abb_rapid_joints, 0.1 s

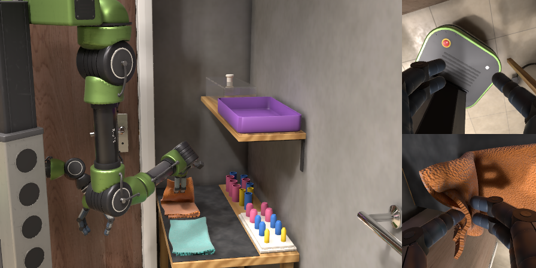R joints -1 -7 110 51 -58 124, 522 -96 825, 30 33 -90, -61 -66 -44, 6, tips 0 -13 144, 12 10 144, -12 11 145. L joints -34 -32 117 23 -52 142, 258 60 703, 0 0 -100, 45 -89 0, 56, tips 0 37 145, 12 -36 147, -12 -36 146. Torso joints 588. Base. Camera -868 -1265 1480, 77 59 -24, 61 -79 0
T_ROB_R: MoveAbsJ [-0.9,-7.3,110.4,51.2,-58.3,124.3], vmax, fine, tool0;
T_ROB_R: g_MoveTo 5.7;
T_ROB_R: Set_thumb [0.0,-12.6,143.9];
T_ROB_R: Set_index [11.5,9.6,144.3];
T_ROB_R: Set_middle [-11.5,10.7,144.7];
T_ROB_L: MoveAbsJ [-34.1,-31.5,117.0,23.4,-51.5,141.8], vmax, fine, tool0;
T_ROB_L: g_MoveTo 55.6;
T_ROB_L: Set_thumb [0.0,36.8,145.3];
T_ROB_L: Set_index [11.5,-35.9,146.7];
T_ROB_L: Set_middle [-11.5,-35.9,146.4];
Set_torso [588.4];
Set_base [0.0,0.0,0.0];

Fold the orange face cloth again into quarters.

T_ROB_R: MoveAbsJ [2.8,-10.8,109.2,60.3,-56.4,114.5], vmax, fine, tool0;
T_ROB_R: g_MoveTo 0.0;
T_ROB_R: Set_thumb [0.0,-2.0,139.2];
T_ROB_R: Set_index [11.5,4.1,143.0];
T_ROB_R: Set_middle [-11.5,4.9,143.3];
T_ROB_L: Set_index [11.5,-36.4,146.8];
T_ROB_L: Set_middle [-11.5,-36.2,146.4];
